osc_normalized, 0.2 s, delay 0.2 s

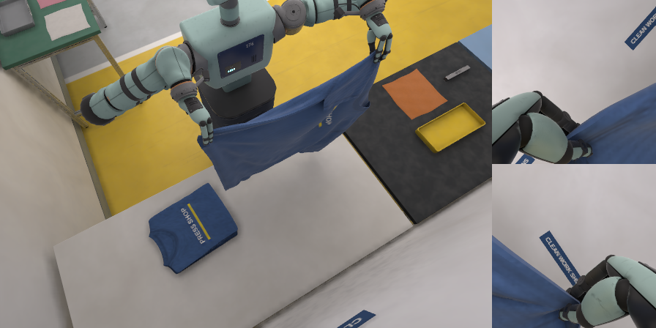R 409 -270 1452, 47 -13 -87, 88 8 47, 0, tips 10 31 105, 18 39 104, 3 39 105. L 409 271 1451, 47 -4 -88, -88 8 -47, 0, tips 13 -29 105, 18 -41 105, 4 -40 106. Base. Camera 727 -314 2051, -33 15 -93, 47 88 -3

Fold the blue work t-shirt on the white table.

[-0.093, -0.005, 0.002, 0.000, 0.000, 0.032, 1.00, 0.000, 0.000, 0.000, 0.000, 0.000, 0.000, 0.000, 0.000, 0.000, -0.092, -0.002, 0.000, -0.001, 0.002, -0.033, 1.00, 0.000, 0.000, 0.000, 0.000, 0.000, 0.000, 0.000, 0.000, 0.000, 0.000, 0.000, 0.000]
